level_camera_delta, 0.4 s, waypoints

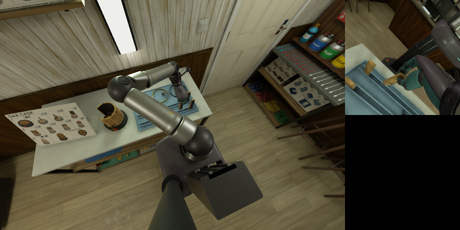R 72 696 450, -1 100 2, 54 2 -84, 7, tips 15 34 124, 24 55 126, 6 57 125, -10 42 57, -22 42 51. Base. Camera 919, 0 90 43, 100 0 0

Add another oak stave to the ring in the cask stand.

R405456472501441501493t501510497i499494498m499497499r500499501l500500500 B500500500
